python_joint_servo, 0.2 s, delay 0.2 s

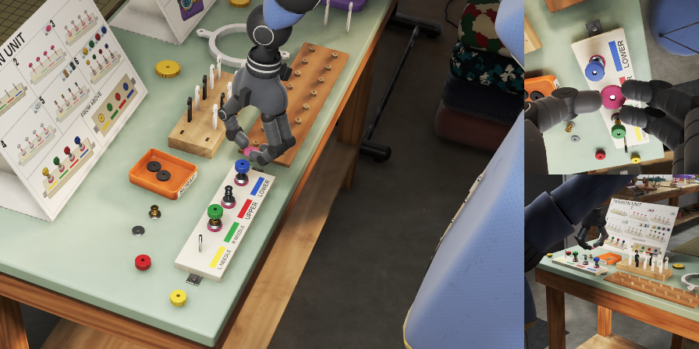R joints 129 20 -111 125 -57 24 24, 559 54 978, 0 12 -99, -99 12 1, 18, tips 0 -21 159, 15 19 160, -15 19 160. Torso joints 544. Base. Camera -86 1071 2071, 38 -62 -69, -82 -56 6
arm.servo_j([2.250, 0.348, -1.930, 2.181, -0.991, 0.422, 0.425])
arm.gripper.move(0.018)
arm.move_thumb(0.000, -0.021, 0.159)
arm.move_index(0.015, 0.019, 0.160)
arm.move_middle(-0.015, 0.019, 0.160)
torso.move(0.544)
base.move(0.000, 0.000, 0.000)

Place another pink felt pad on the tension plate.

arm.servo_j([2.237, 0.124, -1.868, 2.047, -1.018, 0.472, 0.548])
arm.gripper.move(0.003)
arm.move_thumb(0.000, -0.017, 0.156)
arm.move_index(0.015, 0.015, 0.158)
arm.move_middle(-0.015, 0.016, 0.159)
base.move(0.000, 0.000, 0.001)
